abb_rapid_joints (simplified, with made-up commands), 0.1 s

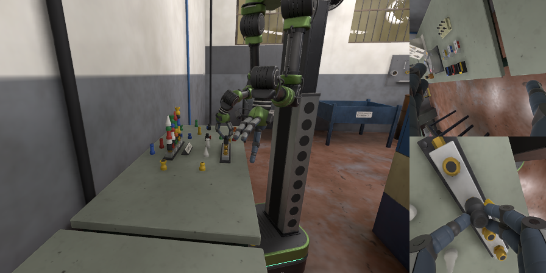R joints -41 -22 110 -28 -83 -96, 276 -80 93, -15 14 -98, -75 63 21, 17, tips 0 -17 144, 12 17 147, -12 16 147. L joints 43 -6 116 0 -105 0, 405 523 242, 52 49 -70, -51 -47 -72, 126, tips 0 75 145, 12 -74 147, -12 -74 147. Torso joints 800. Base. Camera 658 1074 462, -20 -93 -29, -98 21 0
T_ROB_R: MoveAbsJ [-40.9,-22.3,109.6,-27.6,-82.7,-96.4], v10, fine, tool0;
T_ROB_R: g_MoveTo 17.1;
T_ROB_R: Set_thumb [0.0,-17.4,144.3];
T_ROB_R: Set_index [11.5,17.1,146.6];
T_ROB_R: Set_middle [-11.5,16.4,146.8];
T_ROB_L: MoveAbsJ [42.8,-6.0,116.4,-0.3,-104.7,-0.1], v10, fine, tool0;
T_ROB_L: g_MoveTo 126.1;
T_ROB_L: Set_thumb [0.0,75.2,145.4];
T_ROB_L: Set_index [11.5,-74.1,146.5];
T_ROB_L: Set_middle [-11.5,-74.1,146.5];
Set_torso [800.0];
Set_base [0.0,0.0,0.0];

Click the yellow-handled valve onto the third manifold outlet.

T_ROB_R: MoveAbsJ [-40.9,-22.3,109.7,-27.5,-82.8,-96.5], v10, fine, tool0;
T_ROB_R: g_MoveTo 30.0;
T_ROB_R: Set_thumb [0.0,-25.4,144.3];
T_ROB_R: Set_index [11.5,26.1,145.6];
T_ROB_R: Set_middle [-11.5,26.4,145.8];
